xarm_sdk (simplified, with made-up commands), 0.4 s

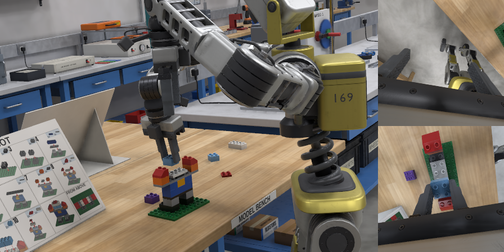R 378 -85 156, -12 -18 -98, -83 55 0, 30. L 311 291 380, 0 0 -100, 0 -100 0, 110. Base. Camera 144 1558 628, 10 -97 -23, -99 -9 -8
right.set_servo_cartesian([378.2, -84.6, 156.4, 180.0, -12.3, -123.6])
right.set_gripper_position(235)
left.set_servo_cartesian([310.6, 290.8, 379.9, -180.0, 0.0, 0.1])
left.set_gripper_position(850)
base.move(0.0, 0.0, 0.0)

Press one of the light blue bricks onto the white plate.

right.set_servo_cartesian([378.5, -84.4, 137.8, 179.9, -12.1, -123.5])
right.set_gripper_position(160)
left.set_servo_cartesian([310.6, 290.3, 380.0, -180.0, 0.0, 0.1])
